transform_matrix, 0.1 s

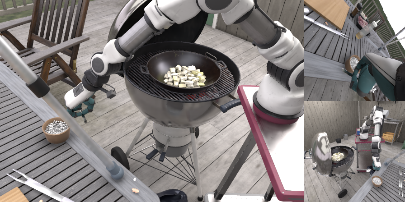R 956 -56 836, -2 -32 -95, 93 35 -14, 0, tips 18 37 106, 20 52 108, 7 44 70, -10 41 62. Camera 738 741 1508, -2 -80 -60, -100 -1 5
matrix: -0.372 0.928 -0.025 0.956 0.882 0.345 -0.320 -0.056 -0.288 -0.141 -0.947 0.836; gripper: 0.000; thumb: 0.018 0.037 0.106; index: 0.020 0.052 0.108; middle: 0.007 0.044 0.070; ring: -0.010 0.041 0.062

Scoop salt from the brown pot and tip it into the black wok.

matrix: -0.303 0.951 -0.054 0.927 0.909 0.271 -0.318 -0.098 -0.288 -0.145 -0.947 0.837; thumb: 0.019 0.042 0.103; index: 0.020 0.050 0.107; middle: 0.006 0.044 0.069; ring: -0.010 0.041 0.061
